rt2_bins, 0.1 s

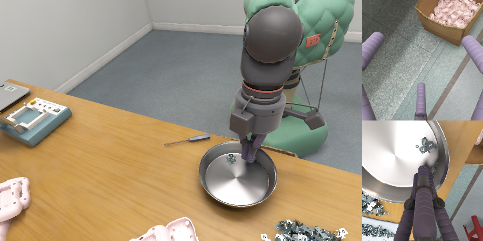R 623 -591 786, 8 -12 -99, -100 4 -9, 2. L 600 49 855, 6 -79 -62, -98 -17 13, 102. Camera 868 -761 1171, -72 12 -68, 29 95 -14

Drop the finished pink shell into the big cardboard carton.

0 128 127 132 128 128 128 255 128 128 128 128 128 128 0
